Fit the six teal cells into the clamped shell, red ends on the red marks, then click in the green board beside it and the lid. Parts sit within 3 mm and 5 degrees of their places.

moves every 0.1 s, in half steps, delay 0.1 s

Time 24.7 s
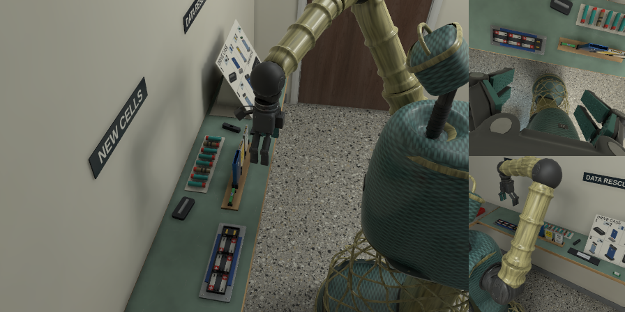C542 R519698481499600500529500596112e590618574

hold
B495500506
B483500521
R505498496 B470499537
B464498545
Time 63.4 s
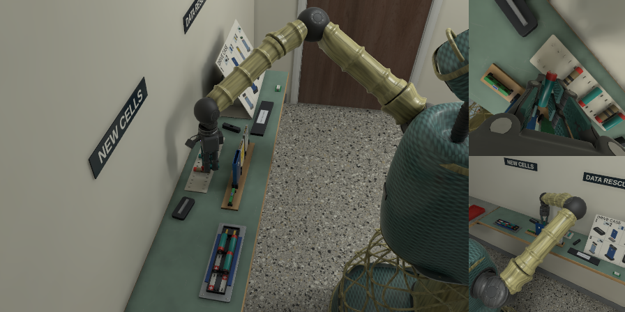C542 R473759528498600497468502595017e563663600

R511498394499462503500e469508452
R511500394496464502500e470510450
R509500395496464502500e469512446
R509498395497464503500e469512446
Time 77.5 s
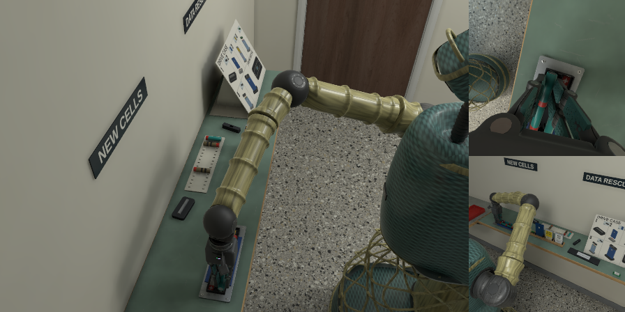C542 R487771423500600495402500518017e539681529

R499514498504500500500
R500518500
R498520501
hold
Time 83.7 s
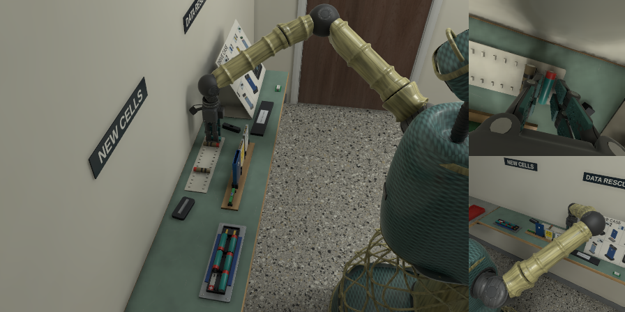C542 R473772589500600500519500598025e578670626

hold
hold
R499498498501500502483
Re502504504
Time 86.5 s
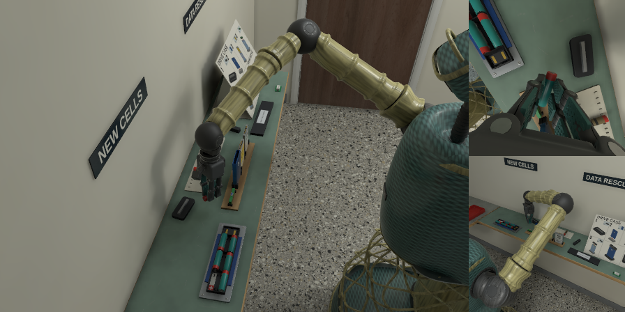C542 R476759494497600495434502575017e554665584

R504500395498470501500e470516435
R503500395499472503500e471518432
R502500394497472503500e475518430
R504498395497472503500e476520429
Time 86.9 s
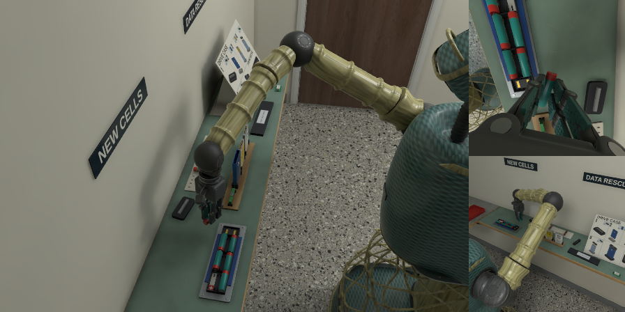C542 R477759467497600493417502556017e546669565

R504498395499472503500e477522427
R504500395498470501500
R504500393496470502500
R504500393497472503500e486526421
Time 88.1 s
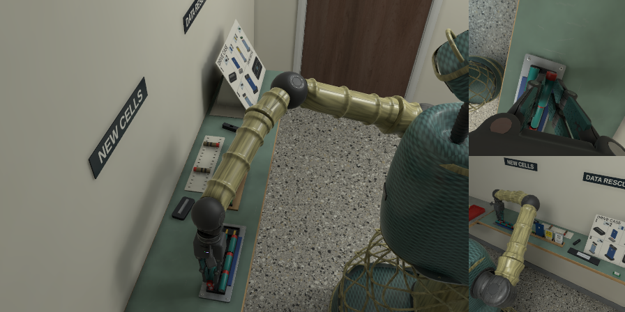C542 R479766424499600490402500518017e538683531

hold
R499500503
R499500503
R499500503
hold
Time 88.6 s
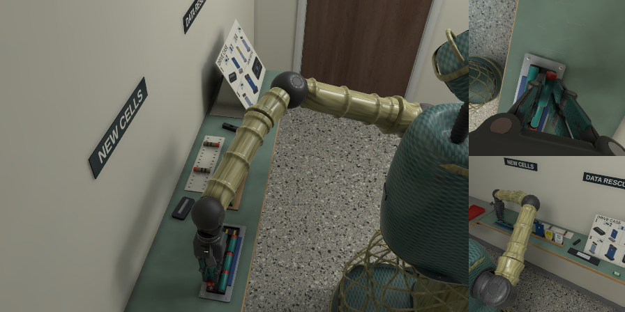C542 R479766424499600490402500518017e538683531

hold
hold
R502510499498500501500
R502518499495500503500
R500518500
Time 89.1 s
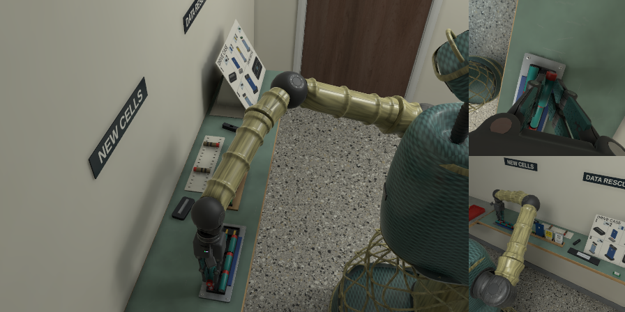C542 R479766424498599490402500518017e538683532

R501514502
R503508503
R503504505502500499500
R502504504508500498500
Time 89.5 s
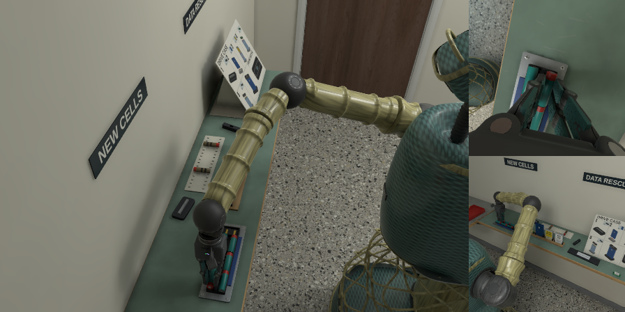C542 R479770425498599488402500518017e538684533

R500510500514500498500
R501514497516500497500
R499514498514500498500e499512465
R499522498508500498500
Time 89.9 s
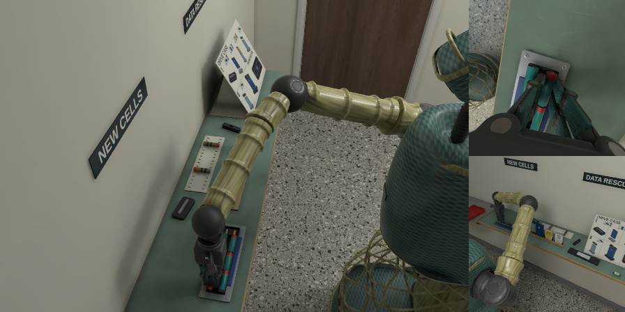C542 R479771425499600496402500519017e538684527

R499522498
hold
hold
R497512499
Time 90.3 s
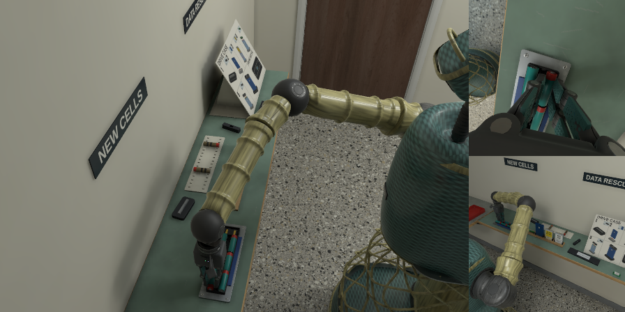C542 R479772425499600500402499519017e538685524

R497502499499500498510
R497500499499500498504
R497498499
R502486499
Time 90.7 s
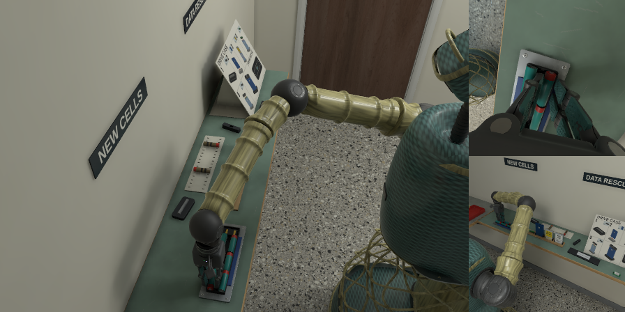C542 R479772424501600500402501519021e538686524

R502476499
R514482498
R527496496
R522514496e499500507
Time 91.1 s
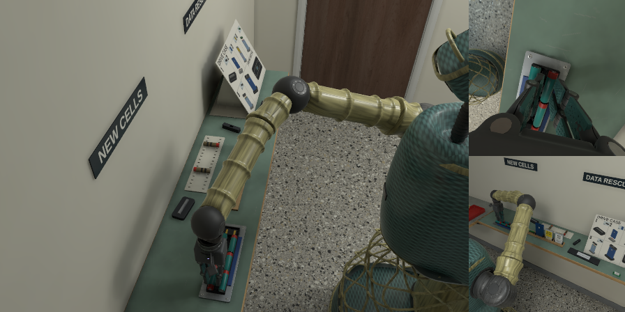C542 R481768424500600500402500519021e539683525

R508524498e495512503
R502534499e495518498
R502538499e495518498
R502540499e495518498
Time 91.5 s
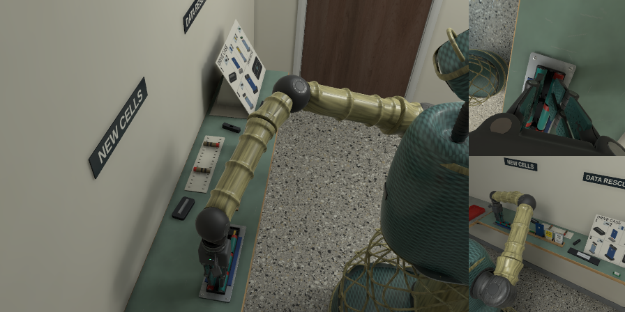C542 R483769424500600500402500519021e539683525

Re494518501
hold
hold
R502524499
R503506501
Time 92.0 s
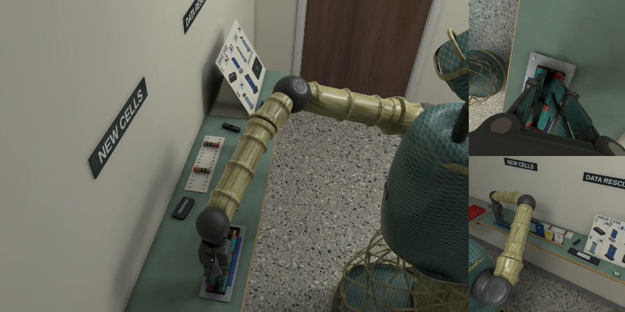C542 R483769424500600500402500519021e539683525

R503472507500500500500
R508440518500502500520e512464525
R520438548500510500500e512456556
R531460578500514500500e517450585
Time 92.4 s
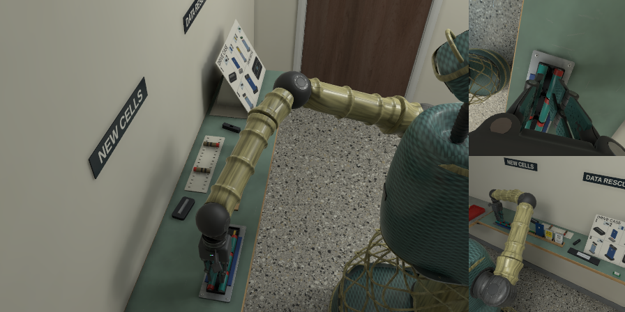C542 R484763425500600500402500519022e541679527

R537482595499516498500e520450596
R541494600499518498500e521458598
R541498600499518498500e525462597
R540500601501518497500e527466593
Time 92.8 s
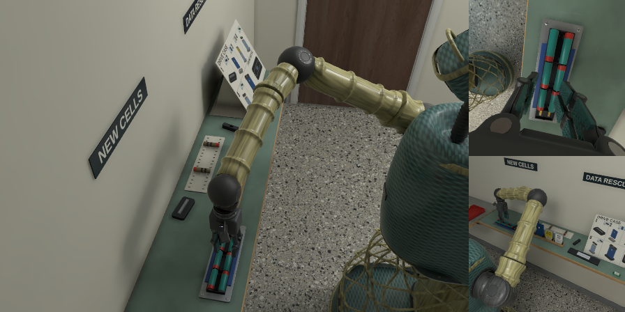C542 R491758445499600500405499531041e545668547

R540500602502518499500e531470591
R541500600502518499500e535472590
R542500602501518497500e538474588
R540500601501518497500e542474586
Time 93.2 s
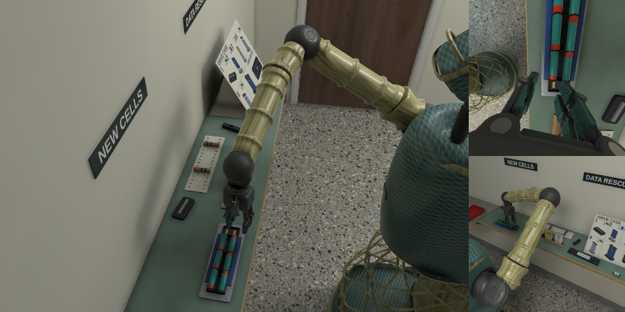C542 R500758467499600500410499544041e552661568

R540502601502520499500e546478585
R540500601502518499500e547480584
R541500600501518497500e551484582
R540498601501518497500e555486582
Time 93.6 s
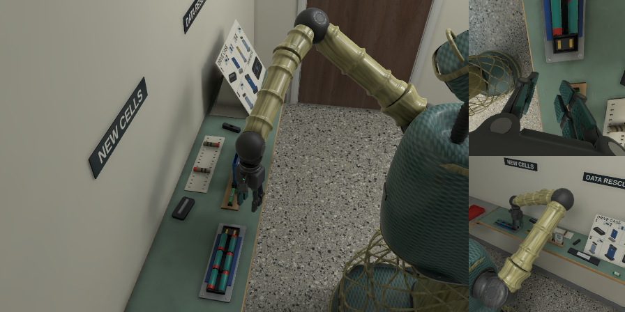C542 R510758492499600500418500557041e564655592

R540500601502518499500e557490582
R540500601502518499500e561490580
R540500601502518499500e563494579
R540500601502518499500e567500579
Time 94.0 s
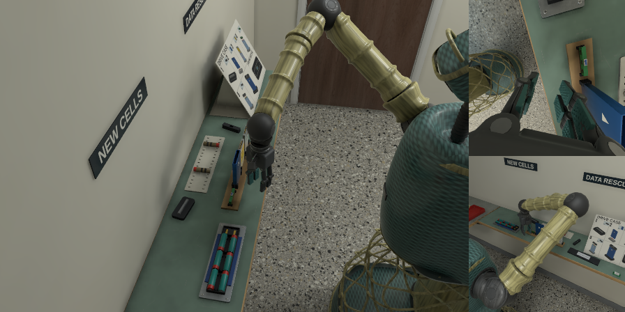C542 R517758511499600500426500567041e574653606

R537500600502518499500e571504578
R535500601501518497500e572508575
R532498604501518497500e576510575
R531500605502518499500e577516572
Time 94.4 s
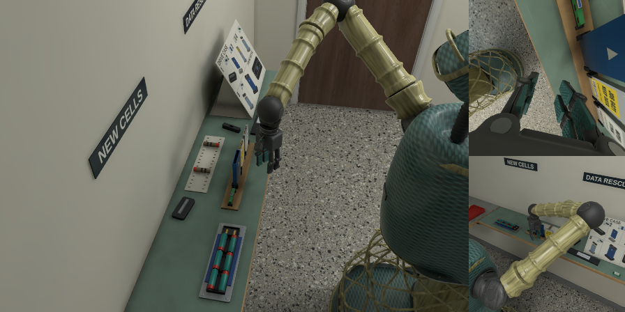C542 R526758534500600499436500577041e590654624

R530500603502518499500e578522570
R526498605502518499500e579526567
R524500606502520499500e580530564
R522500606502520499500e580534560
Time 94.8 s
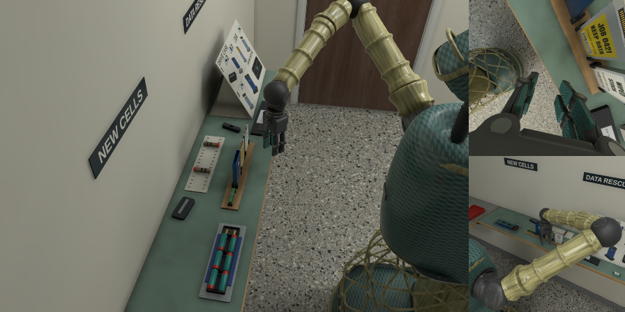C542 R532758557500600499447501585041e608659640

R519500608502518499500e580538555
R516500607502518499500e578542550
R515500605502518499500e574544545
R514498608504518498500e573548544
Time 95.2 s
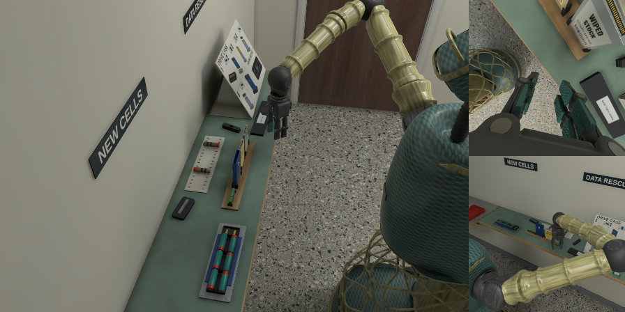C542 R536758580500600499459501591041e626668653

R513498609504518498500e569550539
R513500609502518499500e567552535
R513500609502518499500e565552532
R513500609502518499500e559556528
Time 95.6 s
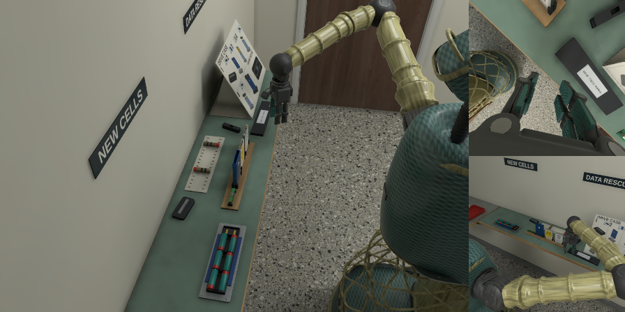C542 R539758603500600499472501596041e642680663

R513500609504518498500e554562526
R512498607504518500500e550582528
R513500606503518501500e545596526
R515502610502520499500e540586519
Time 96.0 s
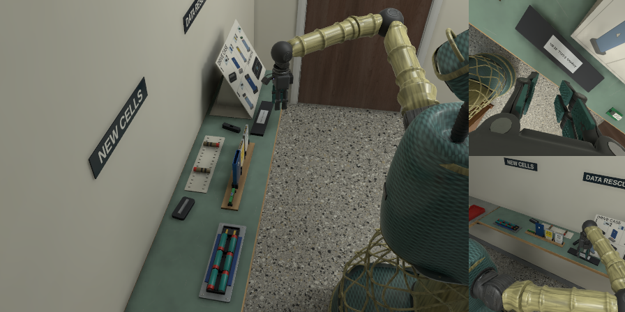C542 R542758627499600499486501599041e654696669

R513500611504520498500e532564512
R512498607504518498500e526552508
R513498606502518499500e522546505
R514498608502518499500e520544504
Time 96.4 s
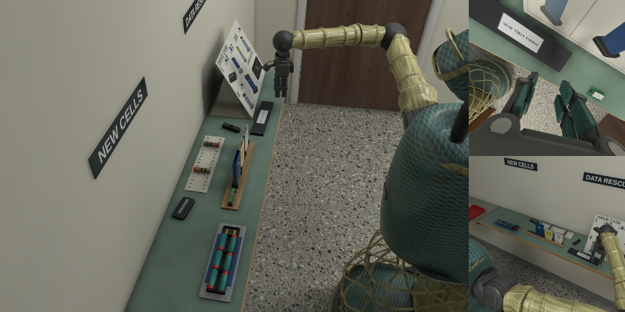C542 R545758651500600499500501600041e662712673

R514498608502518499500
R513502606504518498500
R513512595504516498500
R511524576502514499500
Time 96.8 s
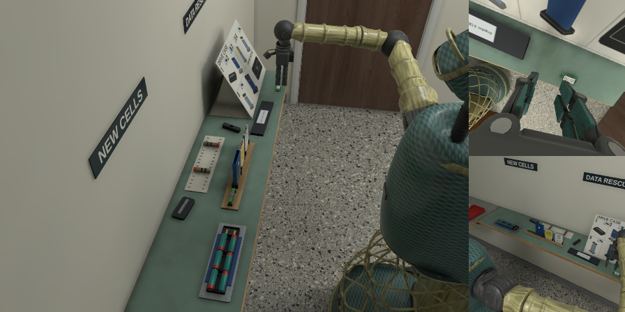C542 R547758674500600499513501599041e666720673

R506530546
R501528517
R500516500
hold
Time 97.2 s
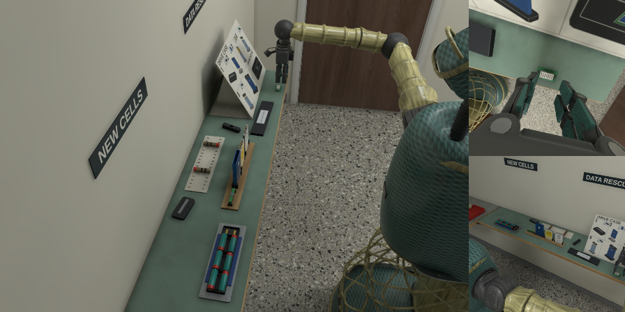C542 R549765686500600499520501598041e667722674

hold
hold
hold
hold
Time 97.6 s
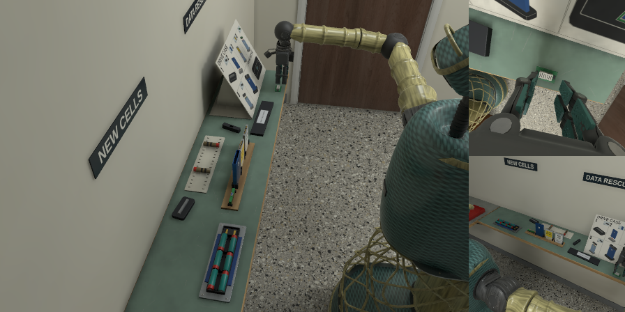C542 R549766686500600499520501598041e667722674

R498498492
R498498490
R498498490
hold
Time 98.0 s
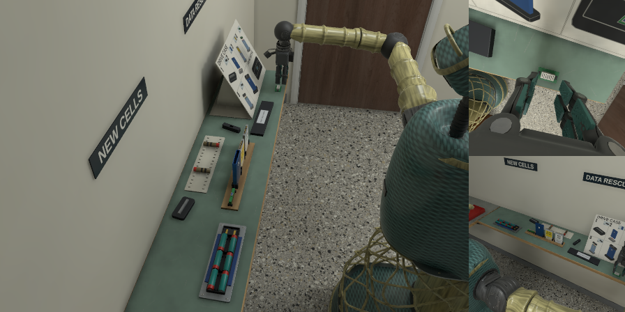C542 R549765685500600500519500598041e667721673

R502502499500502500500
hold
R501504502500500500500
R501506502
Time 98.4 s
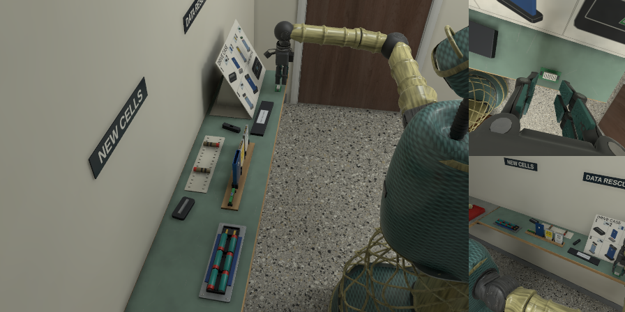C542 R549765684500600500520500598041e667722674

R502516504
R504528505500498500500
R504538505
R503540505
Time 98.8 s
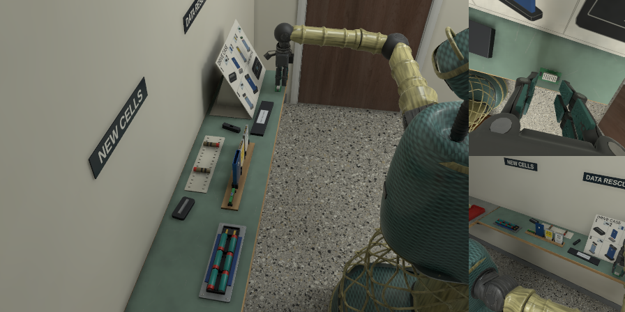C542 R549767684500600500519500598041e668723674

R502532504
R503522501
R502510499
hold
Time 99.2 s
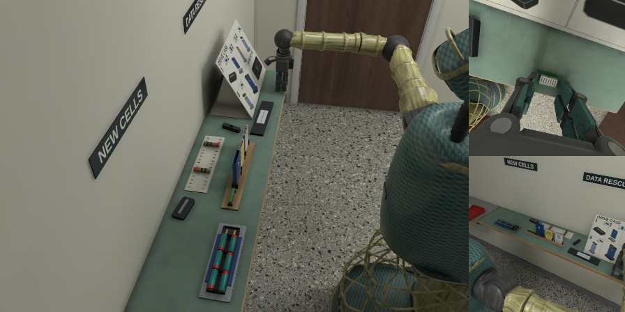C542 R549775685500600500519500598041e668725674

R498498496500498500476
hold
R499496494
hold
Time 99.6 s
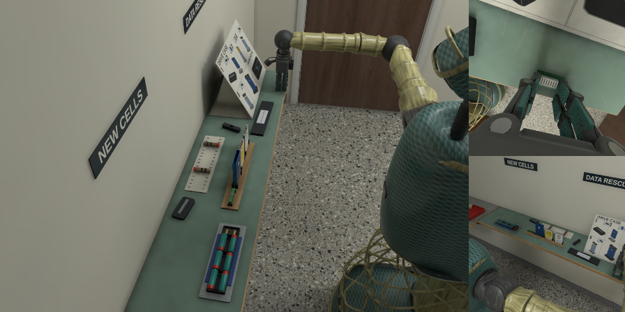C542 R549776686500600500518500598029e668725674

hold
R499488494
R500474496
R499452494
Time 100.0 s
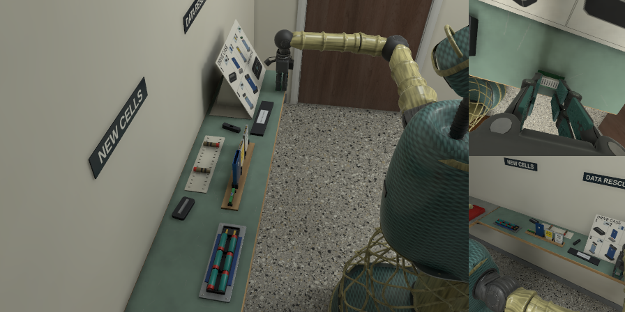C542 R549774685500600500518500598028e668725674

R499432489
R498430466500494500500
R498446433500488500500
R498466409500484500500
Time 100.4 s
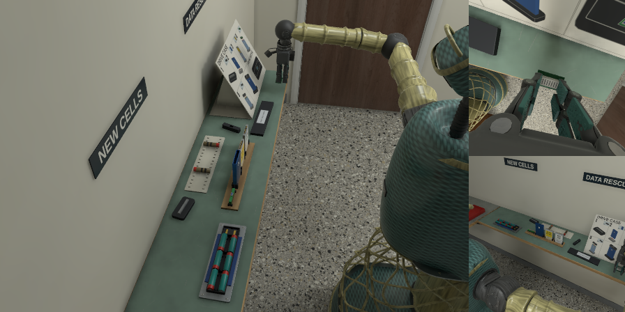C542 R549762682500600500516500599028e667722673

R499486397499480498500
R500500394499478498500
R500504394497478499500
R499504397498480501500
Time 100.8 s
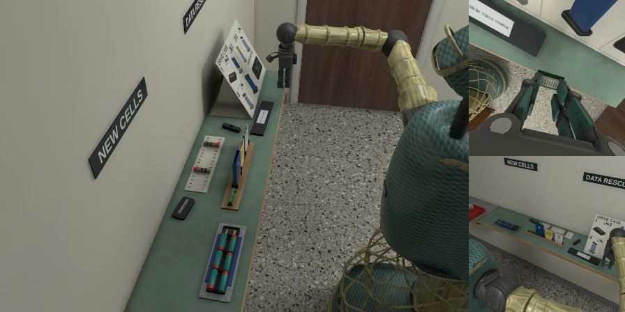C542 R549757661500600501502499600028e666718673

R499504397498480501500
R500506399497480499500
R500506403496480500500
R500506405496480500500
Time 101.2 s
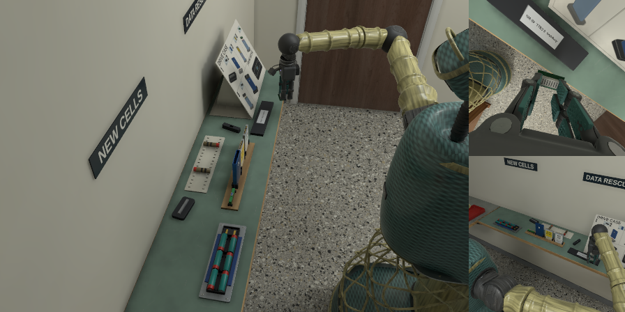C542 R549757637500600502486498599028e662713673

R501506403496478500500
R499502397498478501500e460452490
R499498393498480501500e455452488
R496500390498480501500e449444484
